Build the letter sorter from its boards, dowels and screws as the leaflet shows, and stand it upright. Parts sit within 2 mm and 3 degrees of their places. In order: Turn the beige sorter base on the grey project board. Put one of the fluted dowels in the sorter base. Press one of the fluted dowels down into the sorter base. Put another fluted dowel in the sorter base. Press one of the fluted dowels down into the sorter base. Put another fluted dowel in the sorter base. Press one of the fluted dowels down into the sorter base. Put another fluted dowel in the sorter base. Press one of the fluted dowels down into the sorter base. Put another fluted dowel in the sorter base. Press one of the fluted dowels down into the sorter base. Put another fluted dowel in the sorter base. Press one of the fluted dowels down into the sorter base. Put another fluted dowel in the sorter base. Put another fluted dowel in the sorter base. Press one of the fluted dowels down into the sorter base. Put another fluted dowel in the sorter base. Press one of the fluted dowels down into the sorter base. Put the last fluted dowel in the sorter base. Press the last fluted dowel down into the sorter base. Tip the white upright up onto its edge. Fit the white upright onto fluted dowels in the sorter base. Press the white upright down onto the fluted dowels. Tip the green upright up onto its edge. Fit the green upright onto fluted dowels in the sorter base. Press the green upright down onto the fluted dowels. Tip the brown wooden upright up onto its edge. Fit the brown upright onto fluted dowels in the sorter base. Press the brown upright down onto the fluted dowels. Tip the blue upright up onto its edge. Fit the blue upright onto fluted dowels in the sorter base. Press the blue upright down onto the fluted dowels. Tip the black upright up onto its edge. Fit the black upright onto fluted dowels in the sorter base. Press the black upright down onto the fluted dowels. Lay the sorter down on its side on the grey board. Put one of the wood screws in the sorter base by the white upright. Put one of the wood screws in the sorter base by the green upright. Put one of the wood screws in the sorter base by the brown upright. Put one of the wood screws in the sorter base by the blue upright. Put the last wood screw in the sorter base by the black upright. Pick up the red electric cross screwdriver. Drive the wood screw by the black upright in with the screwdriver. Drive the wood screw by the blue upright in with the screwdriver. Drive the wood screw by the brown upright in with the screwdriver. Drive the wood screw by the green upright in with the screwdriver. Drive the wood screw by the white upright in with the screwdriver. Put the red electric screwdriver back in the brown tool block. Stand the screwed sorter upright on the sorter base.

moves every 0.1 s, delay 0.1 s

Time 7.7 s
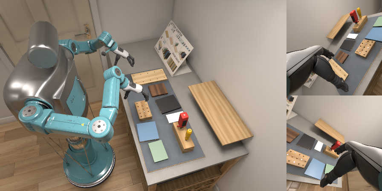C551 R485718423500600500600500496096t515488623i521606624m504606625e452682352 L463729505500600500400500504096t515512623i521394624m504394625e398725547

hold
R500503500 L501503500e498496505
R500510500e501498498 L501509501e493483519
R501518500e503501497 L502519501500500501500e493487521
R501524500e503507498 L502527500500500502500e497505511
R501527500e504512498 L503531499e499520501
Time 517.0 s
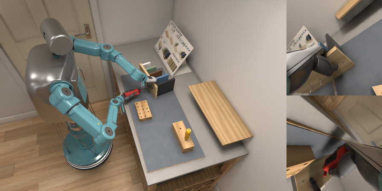C551 R478786488586506550454550573035t507521623i521569625m504574626e443746380 L512782497505600503414506449009t516452619i522429628m503427627e432721528

hold
R515496505t511536489i499477492
R515495506502502499500
hold
R516496506503502499500
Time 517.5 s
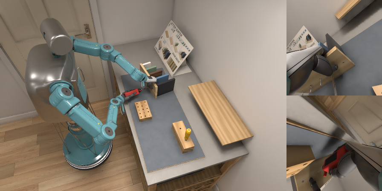C551 R478786489587506549455550574035t506521623i522569625m504574626e443746380 L512782497505600503414506449009t516452619i522429628m503427627e432721528

R516496506
R516495506503502499500t512534489i498478492m500484495
hold
R515495505503502499500
Rt512536489i498477492m499483495
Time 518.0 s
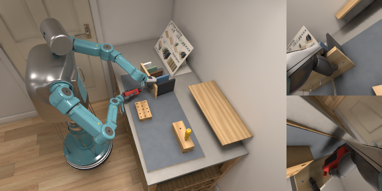C551 R478786489587505549456550574035t506521623i523569625m505574626e442747381 L512782497505600503414506449009t515451619i522429628m503426627e432721528

R516496504503502500500
R516495504
hold
hold
hold
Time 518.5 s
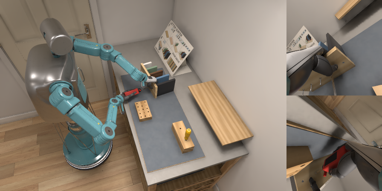C551 R478786490588505548456550575035t506521623i523569625m505574626e442748381 L512782497505600503414506449009t515451619i522429628m503426627e432721528

hold
Rt511535489i497478492
hold
hold
hold
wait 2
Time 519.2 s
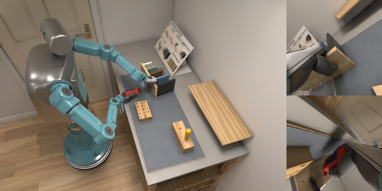C551 R478786490588505548456550575035t506521623i522569625m505574626e442747382 L512782497505600503414506449009t515451619i522429628m503426627e432721528

hold
hold
hold
hold
hold
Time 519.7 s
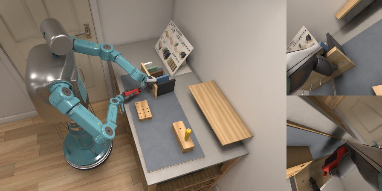C551 R478786490588505548456550575035t506521623i522569625m505574626e442747382 L512782497505600503414506449009t515451619i522429628m503426627e432721528

hold
hold
hold
hold
hold
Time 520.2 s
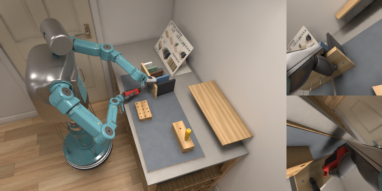C551 R478786490588505548456550575035t506521623i522569625m505574626e442747382 L512782497505600503414506449009t515451619i522429628m503426627e432721528

hold
hold
hold
R513496503502501499500 L490515493498500505500
R510497502501501499500 L492510494498500503500
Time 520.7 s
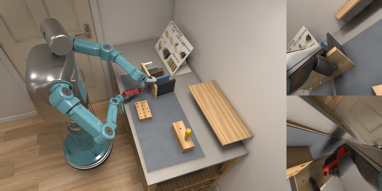C551 R478786490588505548456549575035t506521623i522569625m505574626e442747382 L512782497505600503414506449009t515451619i522429628m503426627e432721528

R505498500 L494506495499500502500
R499499498501500500500 L496503496499500501500t505475484i497538485m501523492
R493499496 L496503497t502490495i499513497m500508498
R487500495 L496503497t500499499i500498500m500499500
R482500494 Lt501499499i500497500m500497500
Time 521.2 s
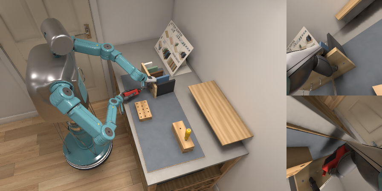C551 R476786488588505548456550575036t510521623i522570625m504573626e441748380 L512782497505600503414506450011t514454620i522430628m503426628e432721530

R480500495t506535488i498476492m501485495e495502495 L498502498t501501500i500498500m500498500
R481500502500501500500e498505503 L499496499t501502500i500499499m500499499
R484500512500502500500t504534489i499477492m501486495 L499488500t500509502i500496499m500497499
R486500520500503499500 L499478500t500515503i499501498m501500498
R488500524500503499500 L500471501t500515504i499505498m501502498
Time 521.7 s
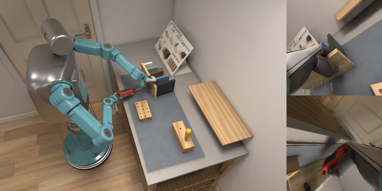C551 R467786490589504546458549576036t510521623i522570625m505573626e439751380 L511779496504600502414505449022t515459621i522424627m503421627e432721530

R490500525500503499500 L500469502t500511503i499507499m501504498e503481506
R492500523t503533489 L499470503500501500500t500507502i499507499
R494500516500501500500 L497478511500503500500i499508499m500503499
R497500510500501500500 L495486520500506501500i499508499
L495493528500507501500i500502500m500502501
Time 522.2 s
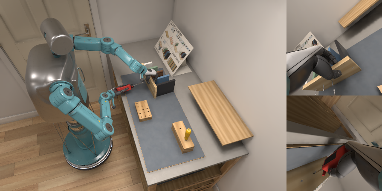C551 R463786501590503543462550578036t509521623i522570625m505573626e438757393 L510764499504600502412505452030t515473624i521432625m504425625e433713536

L496497530500508500500t501501500i500499500m500503501
L496499525500507500500m500504500
L497500518500505500500i500498500m500504500
Rt503533490i498478493 L498500509m500504500
L499500503500501501500
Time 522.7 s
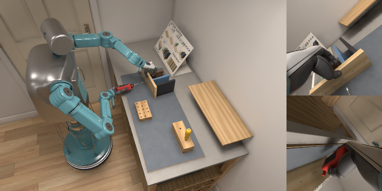C551 R463786502591503542462550578036t509521623i522570625m505573626e438757394 L509763512505600502407505463029t515474624i521432625m504430625e430712552

hold
hold
R500500502500501500500t502533489 L501503501500500499500
R501500504 L501507502
R502500505500502501500 L500513502500501499500e500504501
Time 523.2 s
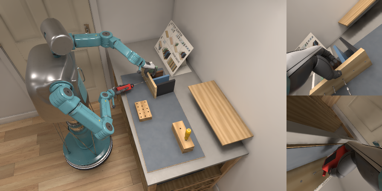C551 R463786502591503542463550578036t508521623i522570625m505573626e438758394 L509764512505600502407505463028t515474624i521432625m504432625e430713553

R502499504 L501517501e499505500
L501519501
L500521500
R500500500 L499522500
L500520500
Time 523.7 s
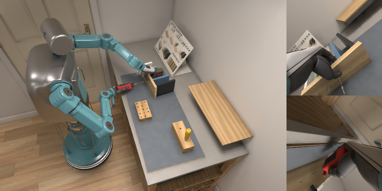C551 R464786503591504540463550579036t508521623i522570625m505573626e438758396 L509773513505600502407506464028t515474624i521431625m504432625e429716553

L500516500
L500511499
Rt502533490 L500506500
hold
hold
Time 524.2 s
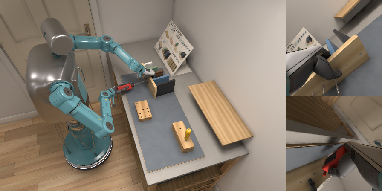C551 R464786503591504540463550579035t508521623i522570625m505573626e438758396 L509779513505600502407506464028t515474624i521431625m504432625e429720551

L499500500t500498500i500502500m500503500
Lt500495500i500505500m500505500
Rt502532490 Lm500505500
Rt501532490i499479493 Lt500495500i500505500m500505500
Rm500486496 Lt500496500i500505500m500505500
Lt500496500i500505500m500505500
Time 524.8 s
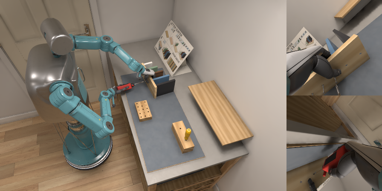C551 R464786503591504540463550579035t507521623i522570625m505573626e438758396 L509780513505600502407506464018t516469624i521437625m504437625e429721552

Lt500496500i500505500m500501500
Lt501482494i500512496m500506497
Lt504464482i499523489m500513493
Lt507454471i498531482m501518490
Lt506456472i498530483m501517491
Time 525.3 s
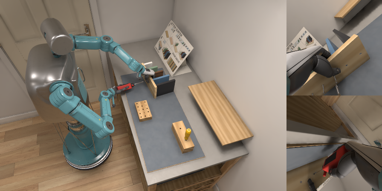C551 R464786503591504540463550579035t507521623i523570625m505574626e438758396 L509780513505600502407506464010t516465624i521441625m504440625e429721551

Rt502531491i498480494 Lt507454470i499533481m500519490
Lt506455471i498532482m498519491
Lt506456473i498531483m499518491
L500500500t506459476i499529485m502517492
R501500501t501530491 L498504501500500501500t506463480i499526487m504515493
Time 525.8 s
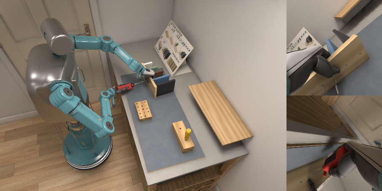C551 R464786503591504540463550579036t507521623i522570626m505574626e438758396 L509780512505600502407506464009t515465624i520441625m500441625e429721551

R502500501 L496508500500500502500t505466483i499523489m502514494
R503499501500501500500 L494512500500500503500t503469485i499522490m501513494
R503499501 L493515500500500503500t503470486i498521490
R504499502 L493516500500500503500i497521491m501513495
R504499502 Lt503466483i498525489m500515494
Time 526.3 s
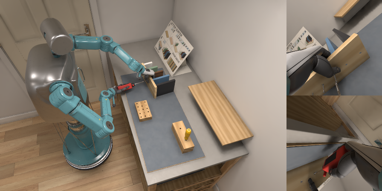C551 R465786504592504539464550579035t506521623i522570625m505574626e438758397 L508780513505600502407505464010t517464623i522440625m505439626e428721552

R504499502 L494515500500499503500t505460477i498531485m500518492
R504499501 L494515498t505459475i497532483m500519490
R505499501 L493515499500498503500
R504499501 L493516498500498503500
R503499501 L493516498500498503500t506459474i499534482m500521490
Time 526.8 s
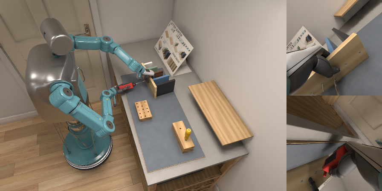C551 R467786504592504539464550579035t506521623i522570626m505574626e439757398 L508780513504600502407504463009t516462623i521438626m504438626e429721551

R501500501 L492516498500498503500t506458473
R501500501 Li499534482
L493516501t509459475i499533483m506520491
Lt509460476m506519491
R501499501 Lt508461477i499532484m506519492
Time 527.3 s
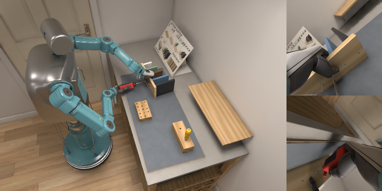C551 R468786505592504539464550579035t506521623i522570626m505574626e439757398 L508781512504600503407505462009t513462623i520438626m499438626e429721550

Lt507462478
Li498531484
R501500501 L493516499499499504500
Li498532484m501520491
R502499500 Lt506462477
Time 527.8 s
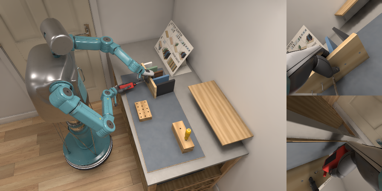C551 R468786505592504539464550579035t506521623i522570626m505574626e440757398 L508781512503600503408504461009t515461623i521438626m504437626e429721550

R502499500
hold
R501500501
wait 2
R501500500
L493516498499499503500
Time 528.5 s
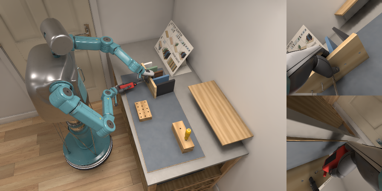C551 R468786505592504539464550579035t506521623i522570626m505574626e440757398 L508781512503600503408504461009t515461622i521438626m503437626e429721550

R502500501
hold
Lt507461476i498533483m502521490
R501499500
hold
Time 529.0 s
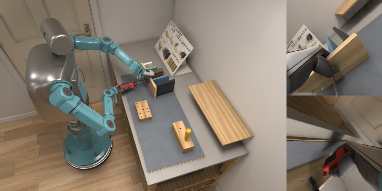C551 R469786505592504539464550579035t506521623i522570626m505574626e440757399 L508781512503600502409504460009t515461622i522438626m506437626e429722550

hold
R501500501 Lt507460475i497534482m498522490
R502500501 Lt507460474
Li497535482
L493515497
R501500500
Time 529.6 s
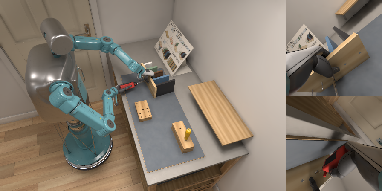C551 R469786506592504539464550579035t506521623i522570626m505574626e440757399 L507781512503600502409504459009t515461622i522438626m508436627e429722550

hold
hold
R501499500
Lt506461475i497534482
R502500501
hold
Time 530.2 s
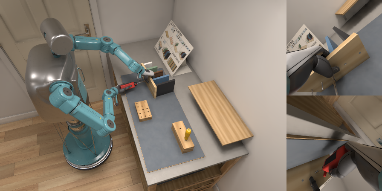C551 R470785506592504539464550579035t506521623i522570626m505574626e440757399 L507781512503600502409504459009t515461622i522437626m508436627e429722550

Rt503530492i499481494
hold
L494515497499500503500
hold
R502500501t502529491m500486496
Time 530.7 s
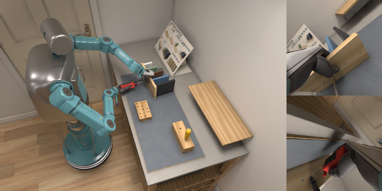C551 R470786506592504539464550579035t506521623i523570626m505574626e440757399 L507781512503600502409504459009t515461622i522437626m508436627e429722550

L493515497500500504500
Rt502530491
Rt503532490i498479493m500485495
Rt503533489
hold
R501499500 L494514497
R499499500 L495511497499500502500
R498498501500500500500 L497509498e500500500
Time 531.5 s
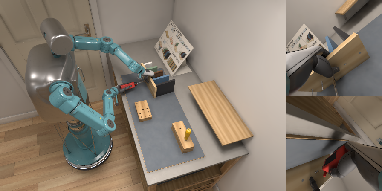C551 R470785506592504539464550579035t506521623i523570625m505574626e440757399 L507781512503600503409504459009t515461622i522437626m508436627e429722549

R498496501t503532490 L498507499500500501500
R496496500 L499504499
R492497498t503530491i498480494m500486496 L500502500500501501500
R487499496 L500501500
R486499495 L500501500500500500500
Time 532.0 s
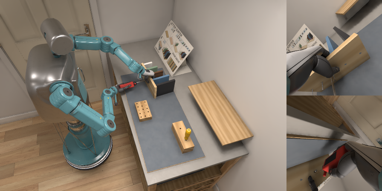C551 R468784506592504539464550579035t506521623i522570626m505574626e440757399 L508781512503600503409504459009t515461622i522438626m508437627e429721549

R488501495t502528492i499481494 Lt506461476i497532484m497520490
R492504495m500487496
R496506496i499482494
R498506498t502527492 Lt506462477
R500505499
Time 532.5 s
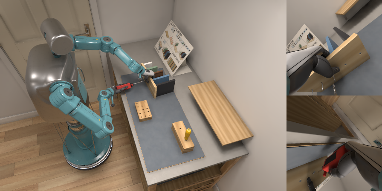C551 R463785503592503539464550579036t506521623i523570626m505574626e437759397 L508781512503600503409504458009t515462622i522438626m507437627e429721549

Rt502529491i498481494 Lt506462478i497531485
Rt502531491i498480494m500486496 Lt506463478
Lm498519491
Lt506463479i497530486
hold
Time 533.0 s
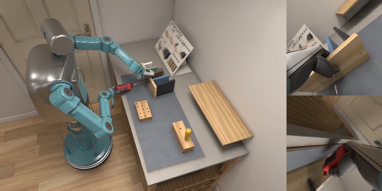C551 R463787503592504539464550579035t506521623i522570626m505574626e437760396 L508781512503600503409504459009t515462623i522438626m506437627e429721549

R501499500
R502499500499500501500 Lt506465480i497529486
R503499500499500502500 Lt506466482i497528487m500518492
R503499500499500502500 Lt505466482i497527487
R503499501t502530491i499481494 Lm500517492
R503500501500500501500 Lt505467483i497526488m499517492
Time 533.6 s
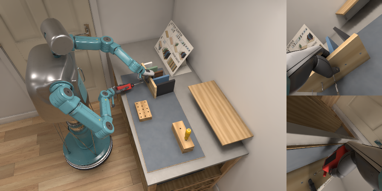C551 R464786503592506539463550578035t506521623i522570626m505574626e438758397 L508781512503600503409504459009t515462623i523439626m506437627e429721549

R503500502
R503499501 Lt505466482i498527488
R503499502 Lt506465481
R503499502e505496502
R504499502
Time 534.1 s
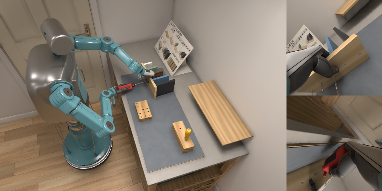C551 R465786504592506539463550578035t506521623i523570626m505574626e439758397 L508781512503600503409504459009t513462623i519438626m504437627e429721549

R504499501
R504499501
R504499501
hold
hold
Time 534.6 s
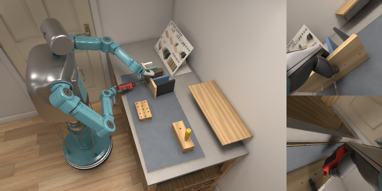C551 R466786504592506540463550578035t506521623i523570625m505574626e440757398 L508781512503600503409504459009t513462623i520438626m504437627e429721549

R504500501
Lt506466482
hold
R504499501
R504499501500500500500
